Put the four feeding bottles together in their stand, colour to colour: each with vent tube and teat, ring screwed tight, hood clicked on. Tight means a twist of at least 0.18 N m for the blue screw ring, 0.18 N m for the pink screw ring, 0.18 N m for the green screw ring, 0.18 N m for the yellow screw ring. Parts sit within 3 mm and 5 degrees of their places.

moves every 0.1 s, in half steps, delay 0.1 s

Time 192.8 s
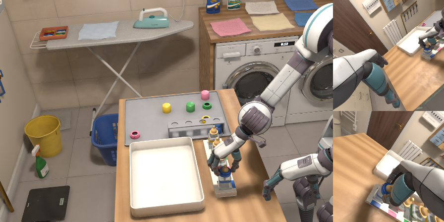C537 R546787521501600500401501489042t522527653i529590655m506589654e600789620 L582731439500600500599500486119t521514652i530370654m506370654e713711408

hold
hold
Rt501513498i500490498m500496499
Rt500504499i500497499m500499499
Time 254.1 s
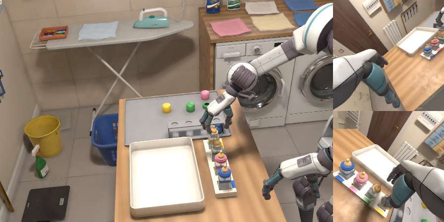C537 R544772574501600501403501474060t521517653i530598654m506598655e595768680 L582730439499600500599501486119t521514652i530370654m506370654e713711408

R499508609500480500500
R499516604499480497500
R498522594499482497500
R497526580500486500500
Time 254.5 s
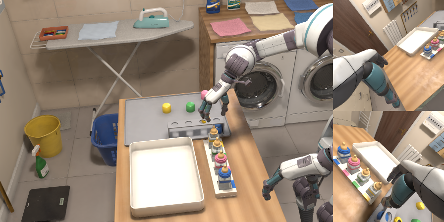C537 R543774599501600501409502458060t521517653i530598654m506598655e612747715 L582730439499600500599501486119t521514652i530370654m506370654e713711408

R497528570500488500500
R498528566500488500500e546412565
R499526559498488499500e539414554
R498522555498490499500e546456537
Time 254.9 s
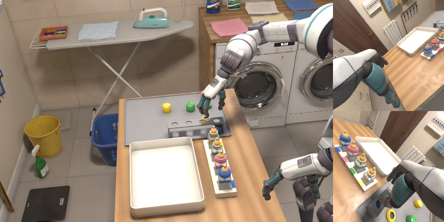C537 R543779614501600501414501449060t521517653i530598654m506598655e622729729 L582731439499600500599501486119t521514652i530370654m506370654e713711408

R499522553500490500500e555506519
R500528566501488498500e577552506
R499536585501484498500e593560503
R498542600500480500500e593534510
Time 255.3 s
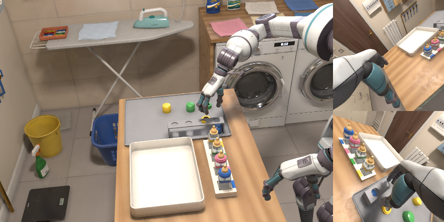C537 R543784626502600500419501442060t521517653i530598654m506598655e638736731 L582731439499600500599501486119t521514652i530370654m506370654e713711408

R499544604500480500500e578506515
R499542604502480501500e563494514
R499542604503480499500
R497542602501480498500
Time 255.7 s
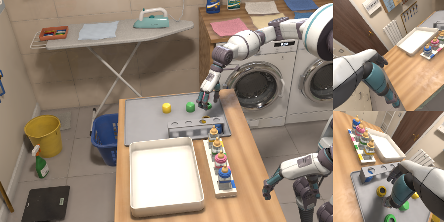C537 R543793649501600500428501430060t521517653i530598654m506598655e653736734 L582730439499600500599501486119t521514652i530370654m506370654e713711408

R497542602501480498500
R497542587502484501500
R499544559502490501500
R499536530503494499500
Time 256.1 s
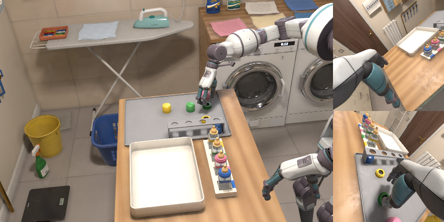C537 R542801666501600500437500422060t521517653i530598654m506598655e658737734 L582731439499600500599501486119t521514652i530370654m506370654e713711408

R500518511
R499504502
hold
hold
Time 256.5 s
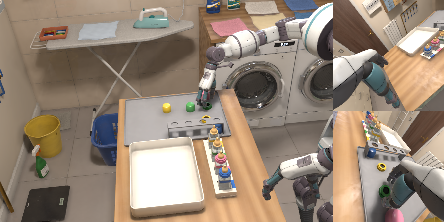C537 R542806671501600501439501421060t521517653i530598654m506598655e658738733 L582731439500600500599500486119t521514652i530370654m506370654e713711408

R499512497
R499524497499500502500
R499528497
R499524497
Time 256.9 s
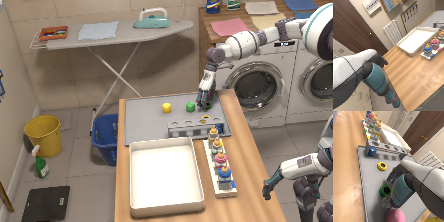C537 R542809670501600501439501421060t521517653i530598654m506598655e658739733 L582731439500600500599500486119t521514652i530370654m506370654e713711408

R501518498
R500510500
hold
hold
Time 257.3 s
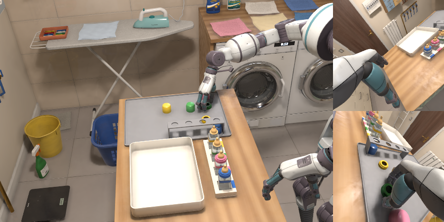C537 R542812670501600500439501421060t521517653i530598654m506598655e658740732 L582731439500600500599500486119t521514652i530370654m506370654e713711408

Rt500502500i500498500m500498500
Rt500506500i500495500m500494500
Rt500509500i500492500m500491500
Rt500511500i500490500m500489500
Rt500511500i500489500m500494500
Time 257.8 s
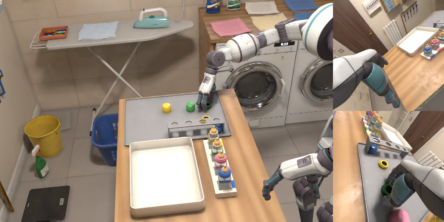C537 R542812670501600500439501421045t521525653i530591655m506590655e658740732 L582731439500600500599500486119t521514652i530370654m506370654e713711408

Rt500499500i500499500m500499500
Rt501506499i500497499m500498499
Rt501513497i500493498m500496498
R500498500t502518496i500490498m500494498
R500482500
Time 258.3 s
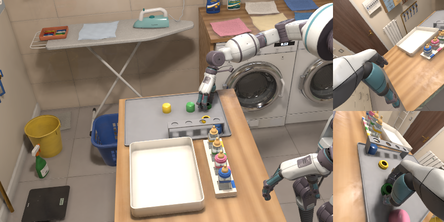C537 R542812670501600501439501421043t521526653i530589655m506589655e658740732 L582731439500600500599500486119t521514652i530370654m506370654e713711408

R500466500t501518496i499488497m501492498
R500458500
R500462500e499482508
R500476500i500489498e496488505
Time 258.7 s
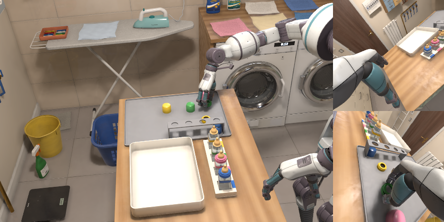C537 R542805670500600500439501421042t522526653i530589654m506588654e659737734 L582731439500600500599500486119t521514652i530370654m506370654e713711408

hold
hold
hold
R499488480500494500500
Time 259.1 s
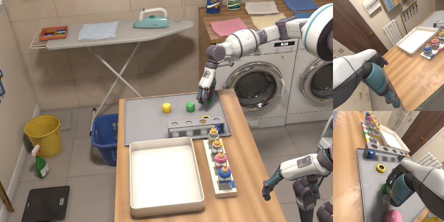C537 R542803670501600500439501421042t522526653i530589654m506588655e659737734 L582731439500600500599500486119t521514652i530370654m506370654e713711408

R499474457500490500500
R499462429502484501500
R501460413501480498500
R501458402501476498500
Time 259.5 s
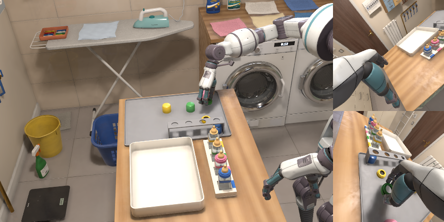C537 R542799662500600501445501417042t522526653i530589654m506588655e654735734 L582730439500600500599500486119t521514652i530370654m506370654e713711408

R499458401500476500500e419450503
R499456401498476499500
R502458405498478499500
R501466425498482499500
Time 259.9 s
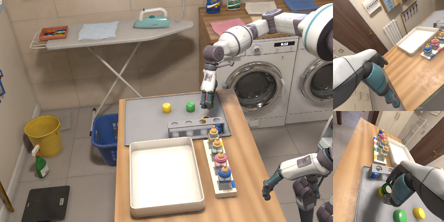C537 R542789639501600502462502408042t522526653i530589654m506588655e632721735 L582731439500600500599500486119t521514652i530370654m506370654e713711408

R500476449498488499500
R500482461498490499500
R501484464498492499500
R501484464498492499500
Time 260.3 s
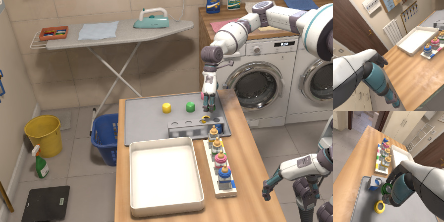C537 R543784627501600502471503404042t522526653i530589654m506588655e621710733 L582731439500600500599500486119t521514652i530370654m506370654e713711408

R501484464498492499500e474496490
R499482463499492502500e485544484
R500484461500490500500e489574479
R502484462498490499500e487582472
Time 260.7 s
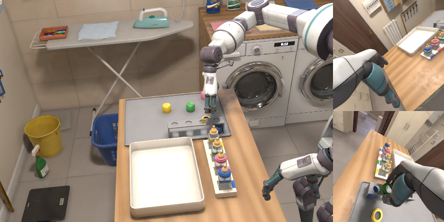C537 R543781621501600502476502403042t522526653i530589654m506588654e617711731 L582731439500600500599500486119t521514652i530370654m506370654e713711408

R500482461498490499500e486582469
R500478449500488500500e476600450
R500468427502484501500e461626423
R502464411500480500500e445622402
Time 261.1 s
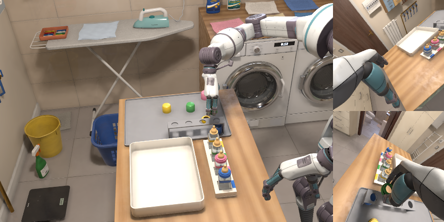C537 R543776610501600502485502401042t522526653i530589654m506588654e611737720 L582730439500600500599500486119t521514652i530370654m506370654e713711408

R501468402500478500500e430590398
R499472397502476501500
R500484393502474501500
R502494394500474500500
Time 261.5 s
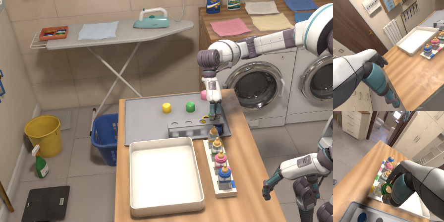C537 R543770592500600502499502400042t522526653i530589654m506588654e600750704 L582731439500600500599500486119t521514652i530370654m506370654e713711408

R502504394500476500500
R502520405500478500500
R500544427500482500500
R500558455500490500500
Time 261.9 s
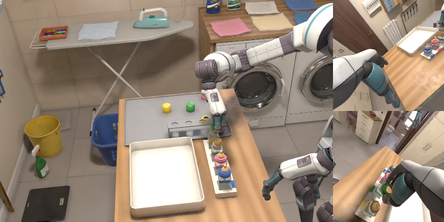C537 R543772568500600503519503402041t522526653i530588654m506588654e586759680 L582731439500600500599500486119t521514652i530370654m506370654e713711408

R500556483497496501500
R501540498
R501520503
hold
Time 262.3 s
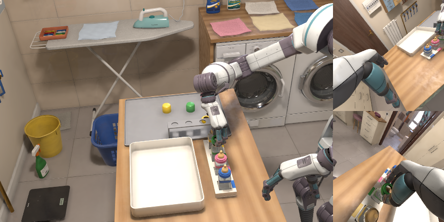C537 R543782564500600502522502403041t522526653i530588654m506588654e588762678 L582730439500600500599500486119t521514652i530370654m506370654e713711408

hold
hold
hold
hold
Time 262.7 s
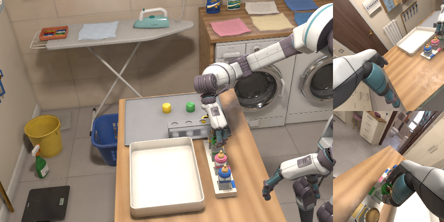C537 R543783564499600502522502403041t522526653i530588654m506588654e588762679 L582731439500600500599500486119t521514652i530370654m506370654e713711408

R500510500502500501500
R501518498
R501524498
R501522498
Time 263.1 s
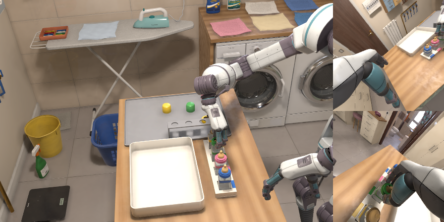C537 R543785564499600503522503403041t522526653i530588654m506588654e588763678 L582731439500600500599500486119t521514652i530370654m506370654e713711408

R500516500
hold
hold
Rt499518496i499489498
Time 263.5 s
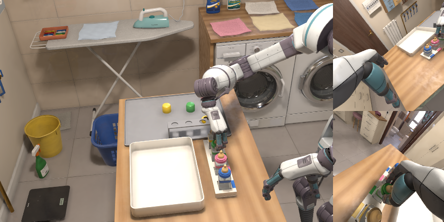C537 R543787564499600503522503403041t522526653i530588654m506588654e589763678 L582731439500600500599500486119t521514652i530370654m506370654e713711408

R500502500500506500500
R500504500500540500500e525514514
R498504499500578500500
R498504499500598500500e551534517
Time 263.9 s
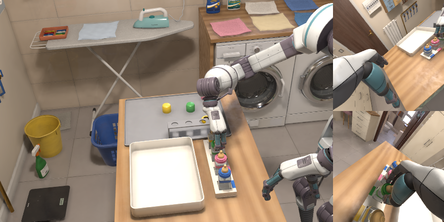C537 R543787564501600504495504400042t520526653i530588654m506588654e593766681 L582731439500600500599500486119t521514652i530370654m506370654e713711408

R498504499500600500500
R496506499499600502500e547552477
R496506499501602503500t502518497
R498506499501602503500
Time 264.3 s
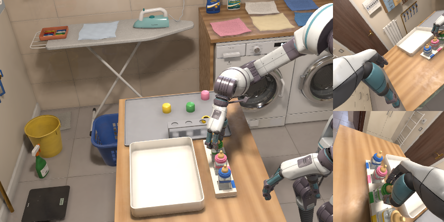C537 R543787563503600502430504429042t520526653i530588654m506588654e602776677 L582731439500600500599500486119t521514652i530370654m506370654e713711408

R498506499501602503500
R497506501504602501500
R497506501504594500500
R500506500504560501500
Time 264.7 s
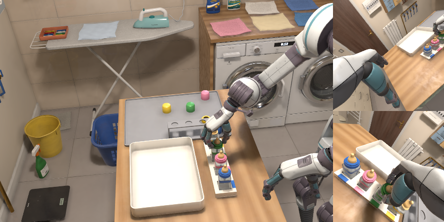C537 R542787563504600499400504493041t521526653i530588654m506588654e607788658 L582731439500600500599500486119t521514652i530370654m506370654e713711408

R501506498504524501500
hold
hold
hold
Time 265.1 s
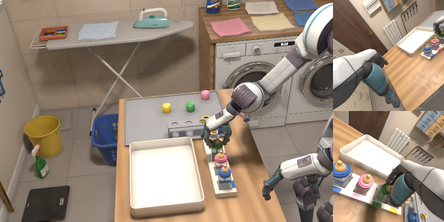C537 R542787563504600500400504503041t521526653i530588654m506588654e607789654 L582730439500600500599500486119t521514652i530370654m506370654e713711408

Rt501510498i499494499m500496499
Rt500501500i500499500m500499500
Rt500499500i500501500m500501500
hold
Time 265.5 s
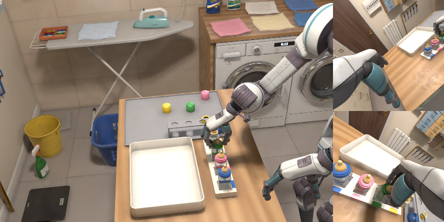C537 R542787563503600500400503503044t520524653i530589654m506588654e607789654 L582731439500600500599500486119t521514652i530370654m506370654e713711408

Rt500499500i500501500m500501500
Ri500501500m500501500
Rt500496500i500504500m500505500
Rt501495500i500506500m500507500
